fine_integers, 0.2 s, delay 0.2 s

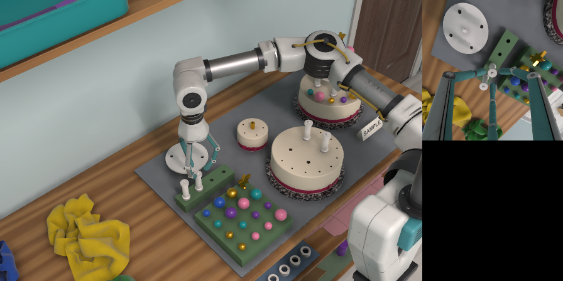R 563 123 136, 0 0 -100, -100 -2 0, 36, tips 0 -24 199, 21 12 200, -21 13 200. Camera -177 645 1158, 56 -44 -71, -65 -76 -4
56333,12284,13582,-22445,21981,10,3633,0,-2446,19932,2125,1238,19961,-2124,1250,19991

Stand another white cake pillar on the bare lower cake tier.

56382,12305,8833,-22450,21986,17,3268,0,-2246,19932,1825,1038,19961,-1824,1050,19991
